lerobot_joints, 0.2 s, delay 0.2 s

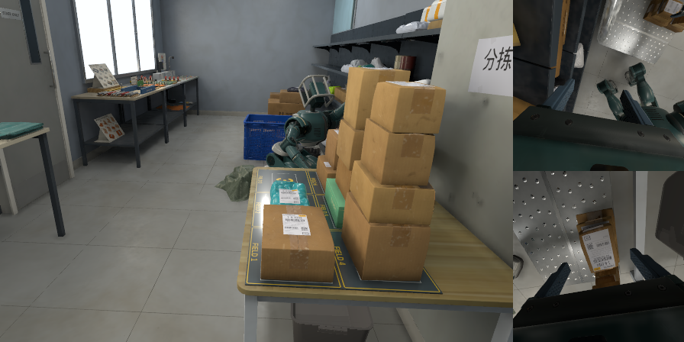R joints 82 62 -121 68 103 -53 -42, 453 -499 381, 0 1 -100, 70 -72 0, 110. L joints 139 4 -111 50 138 -111 3, 458 48 935, -2 2 -100, -68 -74 0, 84. Torso joints 22. Base. Camera 1463 -2081 1307, -65 68 -34, 72 70 3
{"right_j1.pos": 82.0, "right_j2.pos": 61.7, "right_j3.pos": -121.4, "right_j4.pos": 67.8, "right_j5.pos": 103.3, "right_j6.pos": -53.0, "right_j7.pos": -41.7, "right_grip.pos": 100, "left_j1.pos": 139.1, "left_j2.pos": 3.9, "left_j3.pos": -111.5, "left_j4.pos": 50.0, "left_j5.pos": 138.5, "left_j6.pos": -111.4, "left_j7.pos": 2.8, "left_grip.pos": 77, "t1.pos": 22.5, "forward.pos": 0.0, "left.pos": 0.0, "turn_left.pos": 0.0}

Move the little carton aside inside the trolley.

{"right_j1.pos": 72.4, "right_j2.pos": 57.6, "right_j3.pos": -118.9, "right_j4.pos": 60.4, "right_j5.pos": 106.3, "right_j6.pos": -47.4, "right_j7.pos": -48.3, "right_grip.pos": 100, "left_j1.pos": 139.1, "left_j2.pos": 3.9, "left_j3.pos": -111.5, "left_j4.pos": 50.1, "left_j5.pos": 138.5, "left_j6.pos": -111.4, "left_j7.pos": 2.8, "left_grip.pos": 77, "t1.pos": 22.4, "forward.pos": 0.0, "left.pos": 0.0, "turn_left.pos": 0.0}
